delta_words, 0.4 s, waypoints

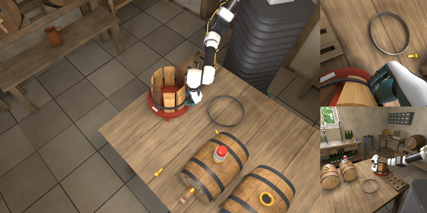R 100 1072 702, -54 82 18, 78 57 -27, 5, tips 16 34 125, 22 55 127, 3 54 126, -12 45 121, -27 49 109. Base. Camera 1909, -4 85 52, 100 5 0

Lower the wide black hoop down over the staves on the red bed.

R near 1 tipaway 0 open 9t499497499i499505498m501505499r500514501l500510499 B500500500
